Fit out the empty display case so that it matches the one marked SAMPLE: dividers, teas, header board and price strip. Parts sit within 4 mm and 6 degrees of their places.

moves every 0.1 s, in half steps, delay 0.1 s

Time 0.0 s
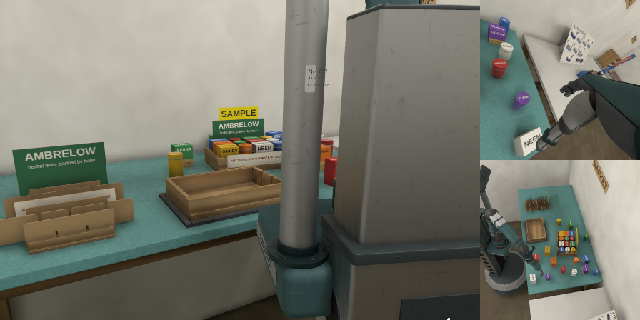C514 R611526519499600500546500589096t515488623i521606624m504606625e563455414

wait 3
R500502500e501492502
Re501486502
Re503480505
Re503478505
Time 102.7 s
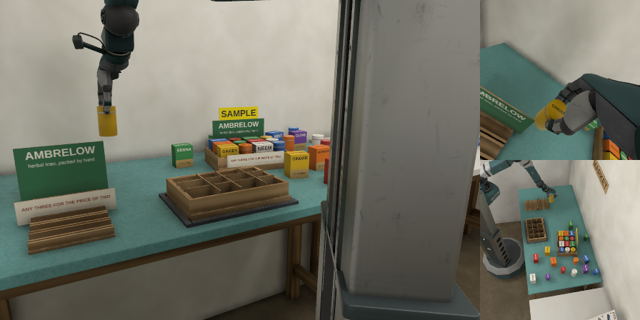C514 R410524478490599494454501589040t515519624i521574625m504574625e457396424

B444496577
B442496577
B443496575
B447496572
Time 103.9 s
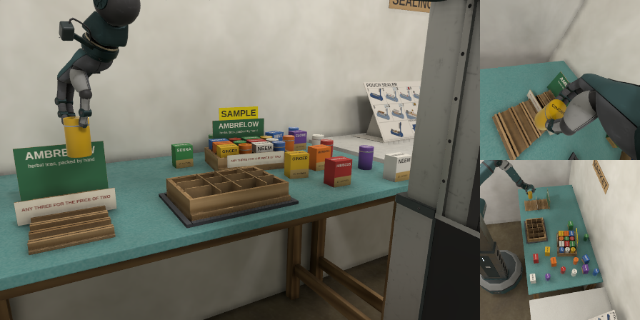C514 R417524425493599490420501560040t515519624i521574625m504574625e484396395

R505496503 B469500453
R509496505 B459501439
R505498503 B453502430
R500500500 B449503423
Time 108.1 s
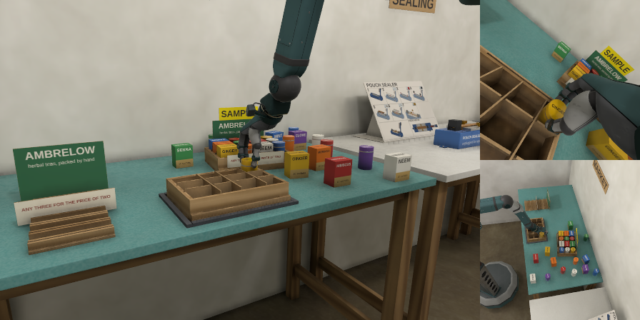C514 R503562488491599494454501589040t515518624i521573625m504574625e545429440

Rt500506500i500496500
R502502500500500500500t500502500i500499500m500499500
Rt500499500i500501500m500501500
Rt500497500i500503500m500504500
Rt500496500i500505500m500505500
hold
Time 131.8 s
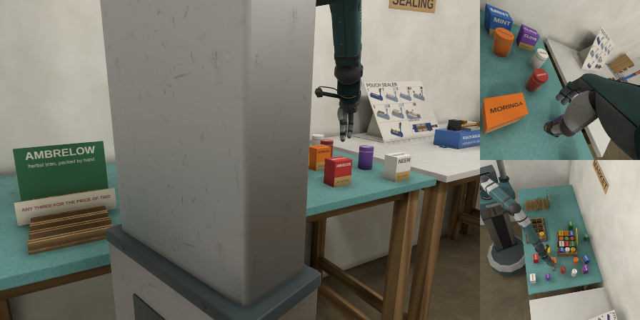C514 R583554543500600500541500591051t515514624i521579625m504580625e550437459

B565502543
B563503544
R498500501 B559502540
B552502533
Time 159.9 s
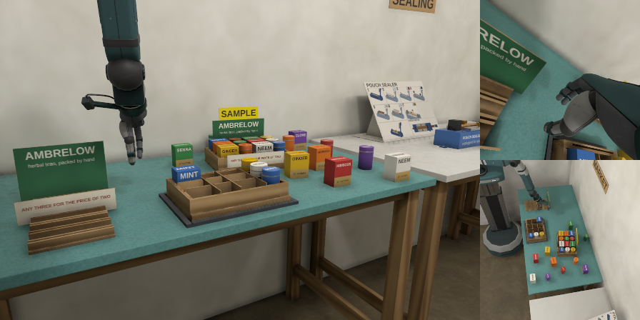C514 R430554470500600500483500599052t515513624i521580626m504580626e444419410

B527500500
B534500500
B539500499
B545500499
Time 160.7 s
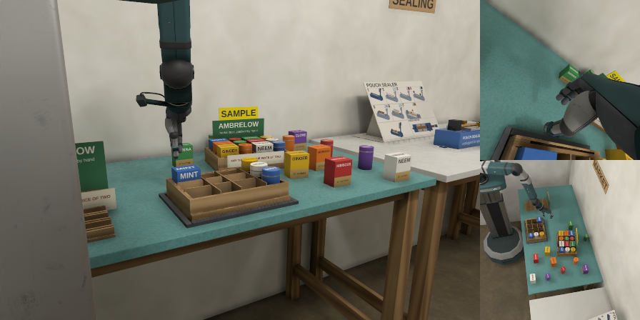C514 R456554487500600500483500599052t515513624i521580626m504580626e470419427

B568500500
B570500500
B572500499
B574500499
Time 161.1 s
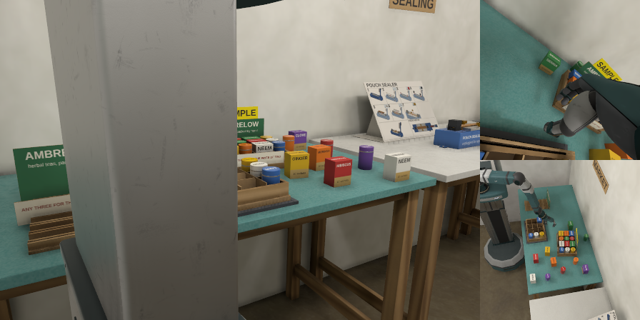C514 R480554503500600500483500599052t515513624i521580626m504580626e494419443

B576500499
B576500500
B576500500
B574500500
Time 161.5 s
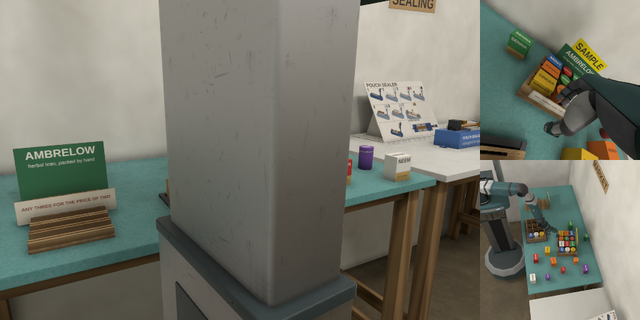C514 R506554520500600500483500599052t515513624i521580626m504580626e520419460

B573500499
B571500499
B568500500
B565500500
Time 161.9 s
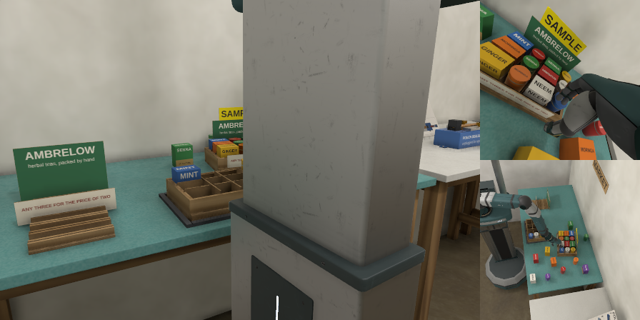C514 R532554537500600500483500599052t515513624i521580626m504580626e546419477

B561500500
B557500500
B552500500
B546500499
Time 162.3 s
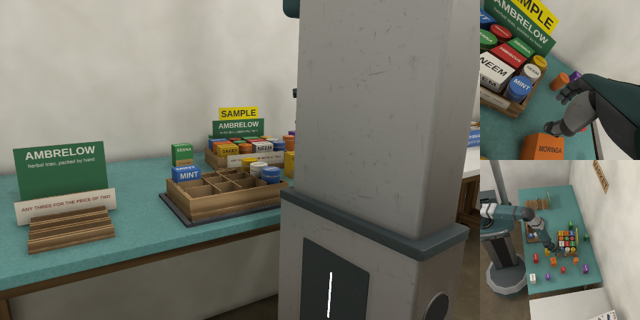C514 R554554551500600500483500599052t515513624i521580626m504580626e568419491

B540500499
B534500500
B528500500
B522500500
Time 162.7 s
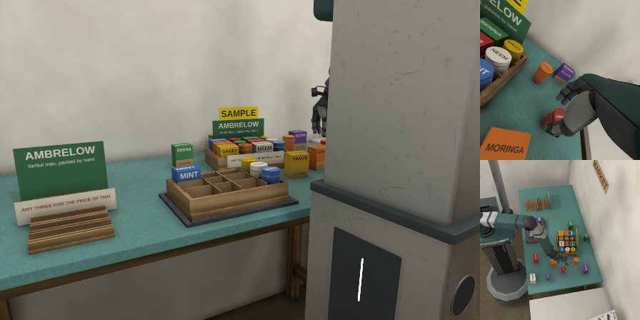C514 R569554561500600500483500599052t515513624i521580626m504580626e583419501

B515500500
B508500500
hold
hold
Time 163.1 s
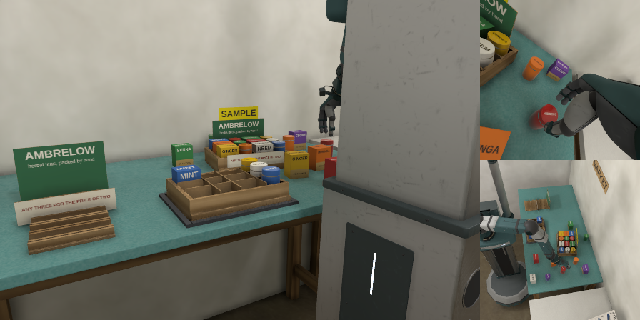C514 R575554565500600500484500599052t515513624i521580626m504580626e589419505

hold
hold
hold
R503518503500502500500t500497500i500503500m500503500
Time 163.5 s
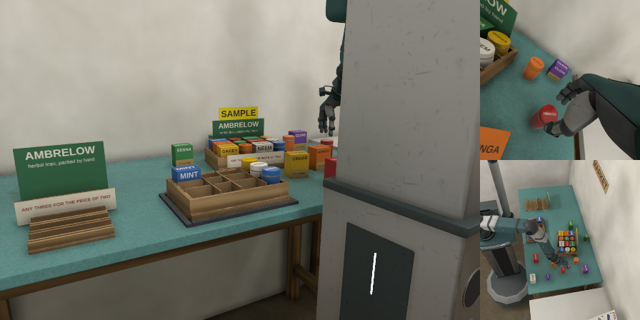C514 R575554564500600500484500599052t515513624i521580626m504580626e589419504

R505536507500504503500
R506542505
R503536503
R500526500500500500500
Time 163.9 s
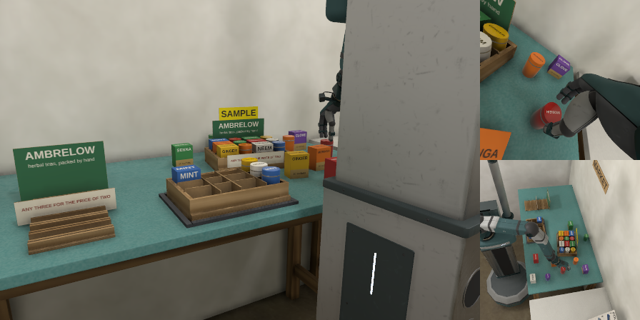C514 R576560565499600500485500599057t515511624i521583626m504583626e589425505

R500518497
R501508499
hold
R500500500
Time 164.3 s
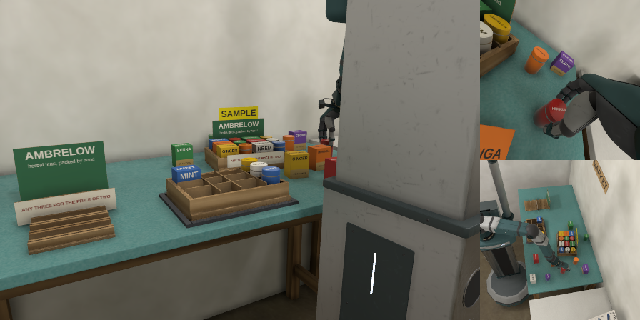C514 R576564565499600500485500599057t515511624i521583626m504583626e589429506

hold
Rt500507500i500495500m500494500
Rt500512500i500489500m500489500
Rt500503500i500496500m500496500
Rt501505499i500498499m500498499
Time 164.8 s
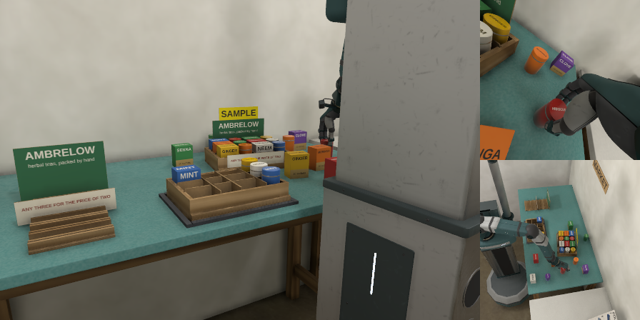C514 R576564565499600500485500599043t515518624i521576626m504575626e589429506

Rt501508499i500497499m500498499
Ri500495499
R500496500
R500472500t500507499i500495499m500496499
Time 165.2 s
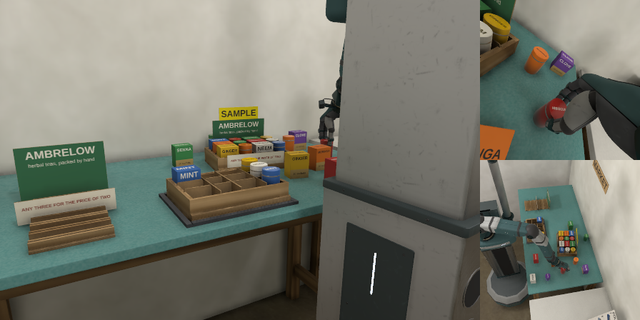C514 R576564565499600500485500599041t515520624i521576625m504575625e589429506

R500444500
R500410500
R507392495500502500500
R536408479500506500500
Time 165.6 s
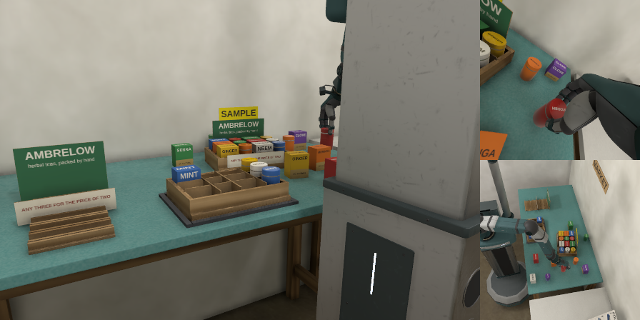C514 R576550565499600500485500599041t515520624i521576625m504575625e589419505

R568440459500512500500
R584472450500516500500
R582492453497516500500
R564502464499512499500
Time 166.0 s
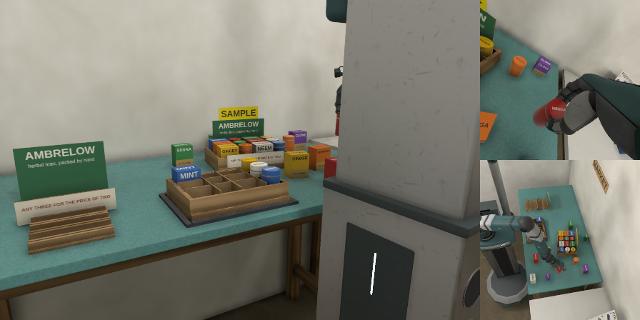C514 R589539557499600501494499600041t515520624i521576625m504575625e596404501

R546502474499508499500
R525500488
R511500497500502500500
R503500500
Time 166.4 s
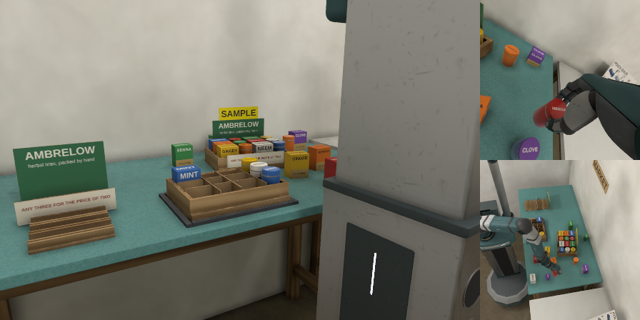C514 R597540553499600500500500600041t515520624i521576625m504575625e601402501

hold
hold
B496500499
B490500499
B481500498
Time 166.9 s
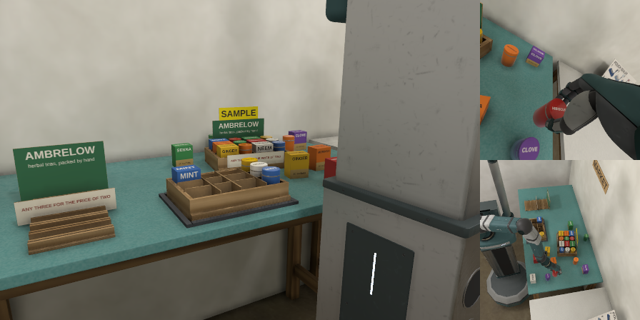C514 R597540553499600500500500600041t515520624i521576625m504575625e601402501

B474500498
B466500497
B459500497
B453500496
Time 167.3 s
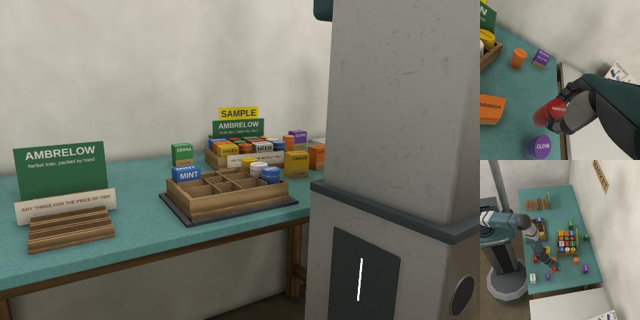C514 R589540547499600500500500600041t515520624i521576625m504575625e593402495

B447500495
B442500495
B437500494
Rt499507499i500495500m501497500 B433500494
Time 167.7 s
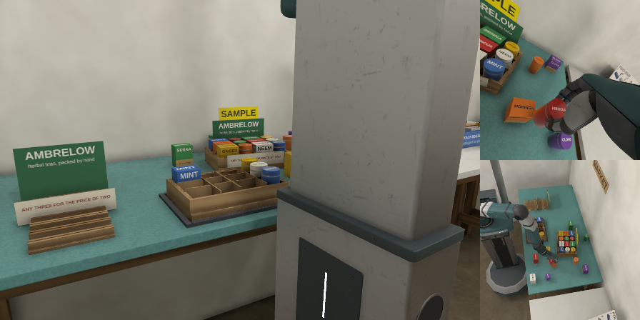C514 R572540535499600500502500600041t515520624i521576625m504575625e576402483

B430501494
B428501494
B427501494
B426500495
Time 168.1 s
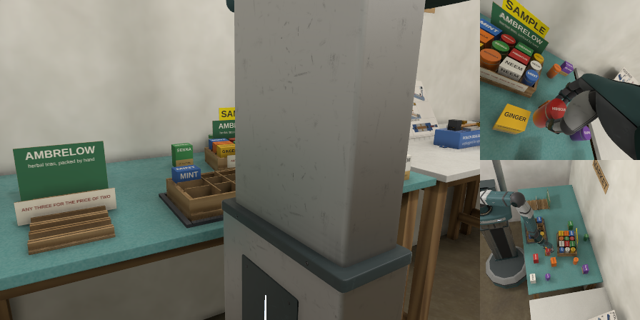C514 R550540520499600500504500600041t515520624i521575625m504575625e553402468

B426500495
B427500494
B429501493
B432501494
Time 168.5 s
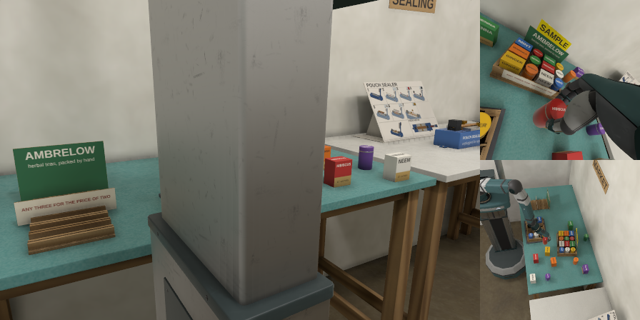C514 R525540504499600500505500600041t514520624i521575625m504575626e527402452

B435500495
B439500497
B444500496
B450500495
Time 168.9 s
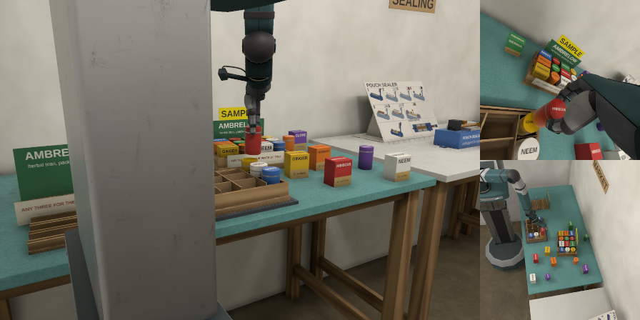C514 R504540490499600500507500600041t514520624i521575625m504575626e505402438

B457500496
Rt501508499 B463500496
B471500497
B478500498
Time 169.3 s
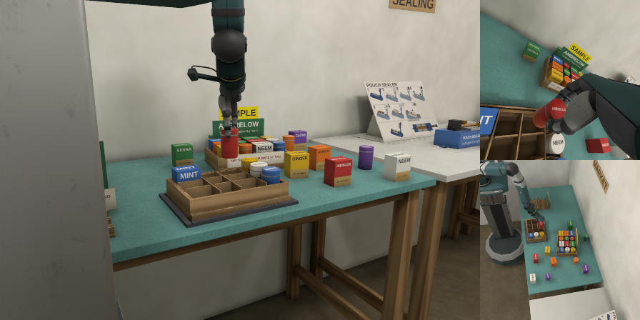C514 R489540481500600500508500600041t515520624i521575625m504575626e489402429

B485500499
hold
hold
hold
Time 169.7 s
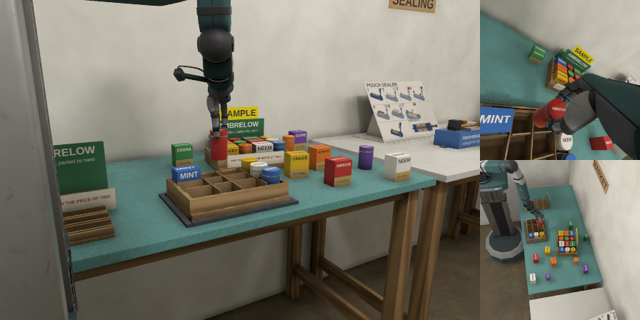C514 R483540477500600500508500600041t515520624i521575625m504575626e483402425

hold
hold
R478500486500498503500
R461504475
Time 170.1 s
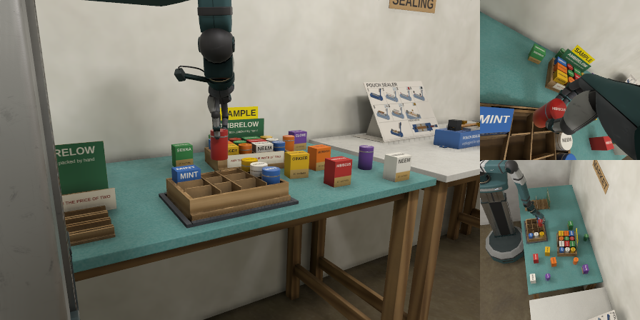C514 R483540477499600500508500600041t515520624i521575625m504575626e484402425

R469526481500498503500
R486548492
R497562498
R500564500
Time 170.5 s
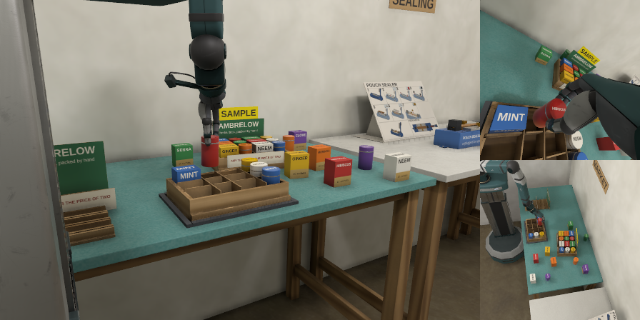C514 R478545474498600500507500600041t515520624i521575625m504575626e480406427

R500562500
R500556500
R501546498
R500534497
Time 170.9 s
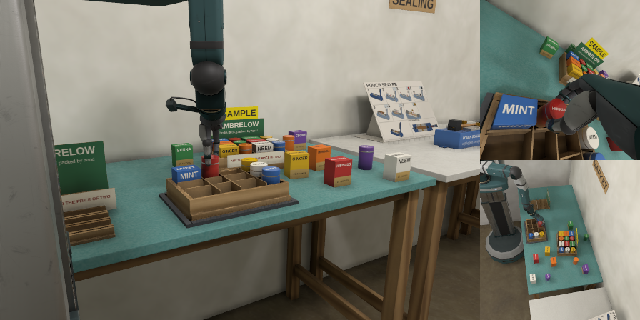C514 R478558474498600500507500600041t515520624i521575625m504575626e480418430

R500516497
Rt502508499
hold
hold
